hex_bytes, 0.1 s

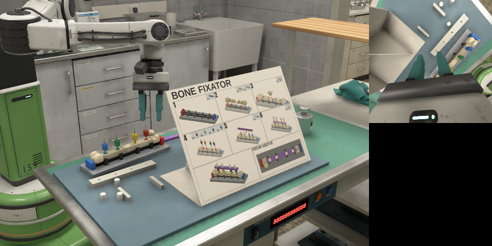R -95 422 1078, -2 96 -27, -100 0 6, 34. Base. Camera 599, 0 38 93, 100 0 0

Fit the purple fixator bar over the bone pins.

81075D80588486264EA48800800800
